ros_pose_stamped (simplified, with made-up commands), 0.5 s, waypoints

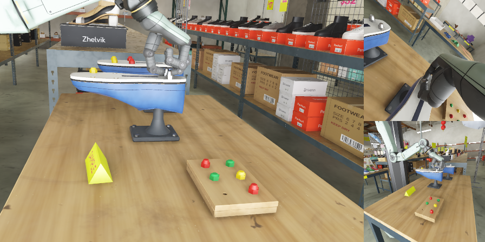R 212 532 155, -1 0 -100, 26 96 -1, 2, tips 23 40 128, 24 71 130, 8 52 81, -13 49 72. Base. Camera 932 64 297, -77 56 -29, 57 82 6
pose: {position: {x: 0.2121, y: 0.5323, z: 0.1548}, orientation: {x: -0.133, y: -0.991, z: 0.003, w: 0.003}}
gripper: {position: 0.0019}
thumb: {thumb_x: 0.0228, thumb_y: 0.0404, thumb_z: 0.1280}
index: {index_x: 0.0241, index_y: 0.0709, index_z: 0.1305}
middle: {middle_x: 0.0081, middle_y: 0.0519, middle_z: 0.0806}
ring: {ring_x: -0.0133, ring_y: 0.0488, ring_z: 0.0719}
base: {forward: 0.0000, left: 0.0000, turn_left: 0.000}

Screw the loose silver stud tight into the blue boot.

pose: {position: {x: 0.2110, y: 0.5292, z: 0.1536}, orientation: {x: -0.461, y: -0.887, z: 0.002, w: 0.001}}
gripper: {position: 0.0000}
thumb: {thumb_x: 0.0240, thumb_y: 0.0525, thumb_z: 0.1220}
index: {index_x: 0.0264, index_y: 0.0569, index_z: 0.1231}
middle: {middle_x: 0.0081, middle_y: 0.0533, middle_z: 0.0761}
ring: {ring_x: -0.0134, ring_y: 0.0510, ring_z: 0.0682}
